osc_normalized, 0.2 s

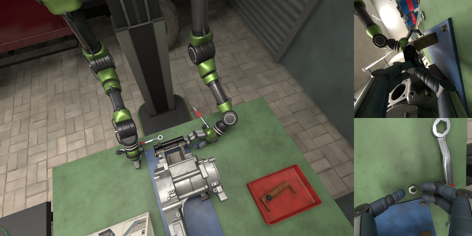R 441 -214 788, 0 0 -100, -98 18 0, 28, tips 0 -23 130, 12 22 130, -12 22 130. L 480 47 864, 0 -100 1, 48 -1 -88, 4, tips 0 10 143, 12 -11 145, -12 -11 145. Base. Camera 721 -56 1682, -43 10 -90, 33 94 -5

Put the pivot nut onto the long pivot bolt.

[0.000, 0.000, -0.027, 0.000, 0.000, 0.000, 0.55, 0.000, 0.000, 0.000, 0.000, 0.000, 0.000, 0.000, 0.000, 0.000, 0.000, 0.000, 0.000, 0.000, 0.000, 0.000, 1.00, 0.000, 0.000, 0.000, 0.000, 0.000, 0.000, 0.000, 0.000, 0.000, 0.000, 0.000, 0.000]
